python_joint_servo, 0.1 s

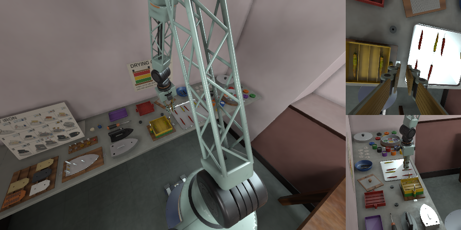R joints 5 36 127 -33 19 26, 622 -113 167, -1 -18 -98, 0 -98 18, 17. Torso joints 252. Base. Head -28 49. Camera 50 173 838, 58 -31 -75, -47 -88 0
arm.servo_j([0.087, 0.631, 2.221, -0.575, 0.334, 0.462])
arm.gripper.move(0.017)
torso.move(0.252)
base.move(0.000, 0.000, 0.000)
head.move(-0.485, 0.850)

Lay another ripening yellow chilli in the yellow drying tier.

arm.servo_j([0.182, 0.670, 2.180, -0.536, 0.306, 0.327])
arm.gripper.move(0.028)
head.move(-0.482, 0.848)
